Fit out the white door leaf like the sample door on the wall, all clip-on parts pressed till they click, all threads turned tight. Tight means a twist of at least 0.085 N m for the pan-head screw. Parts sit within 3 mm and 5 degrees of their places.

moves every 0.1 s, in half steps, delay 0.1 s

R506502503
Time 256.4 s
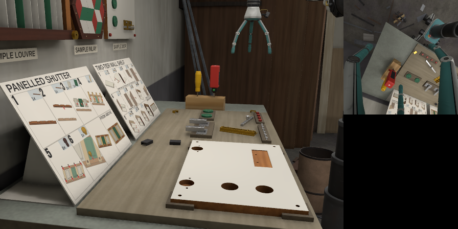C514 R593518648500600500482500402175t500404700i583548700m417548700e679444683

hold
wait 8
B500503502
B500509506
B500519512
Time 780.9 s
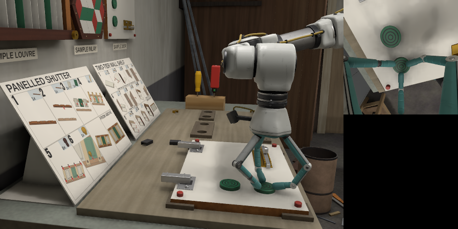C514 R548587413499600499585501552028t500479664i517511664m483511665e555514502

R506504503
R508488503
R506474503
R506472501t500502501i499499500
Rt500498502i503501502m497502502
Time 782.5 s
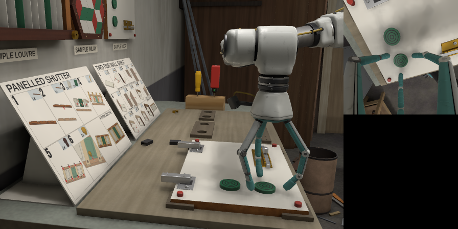C514 R549577413500600500585500552074t500457698i538522697m462522697e554510502

R487448577m500500501
R479464608500496500500
R477480626
R474492632
R476496634502496500500
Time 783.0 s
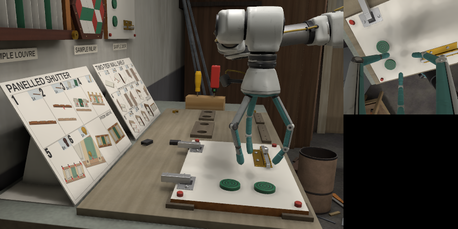C514 R545568430500600499584500554076t500456699i538522699m462522700e552505518

R476498634
R476498634502496500500
R476498632
R474496632500496498500
R476498634
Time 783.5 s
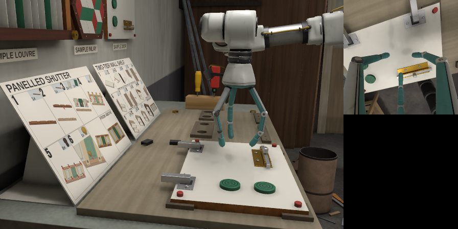C514 R539568459500600500583501556076t500456699i538522699m462522700e557505546

R476498634502496500500
R476498634
R474496632502496500500
R474496632
R474498634500496500500
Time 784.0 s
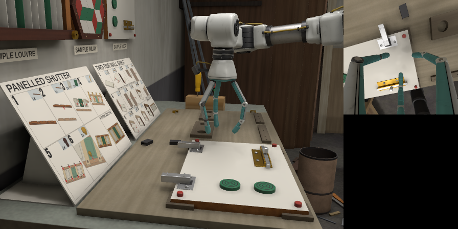C514 R533568488500600500582500558076t500456699i538522699m462522700e569502569

R476498634
R476498634500496500500
R476496632
R476498634502496500500
R474496634
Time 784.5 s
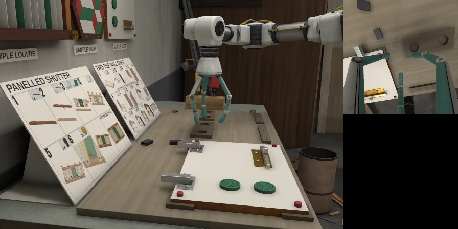C514 R527568517500600499580500560076t500456699i538522699m462522700e583499587

R474496634502496500500
R474496632
R476498634500496500500
R476498634
R476496634
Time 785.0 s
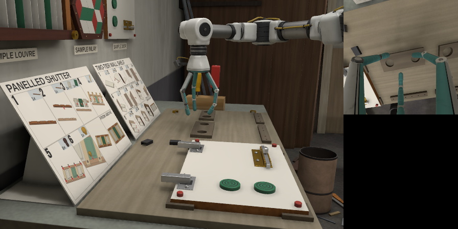C514 R522568543501600500579500562076t500456699i538522699m462522700e595496596

R476496634502496502500
R474496632
R474496632502496502500
R476496634
R476498634502496500500
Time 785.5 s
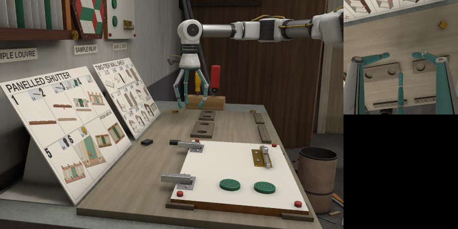C514 R516568573500600499577500564076t500456699i538522699m462522700e602494600

R476498634
R476502632502496500500
R476506630e464504481
R480522616502496502500
R483540595
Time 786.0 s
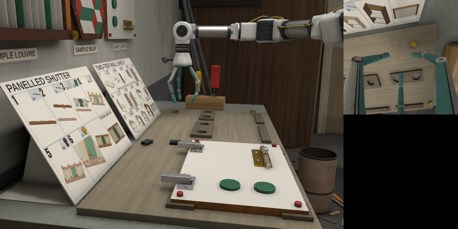C514 R509569605501600499575500566076t500456699i538522699m462522700e599494598

R489550563
R495550536502498500500
R500534514
hold
hold
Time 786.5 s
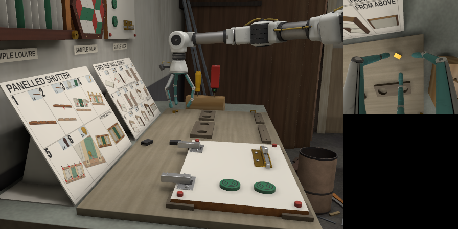C514 R506578619501600499574500567076t500456699i538522699m462522700e593497594

hold
hold
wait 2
R505494495
hold
hold
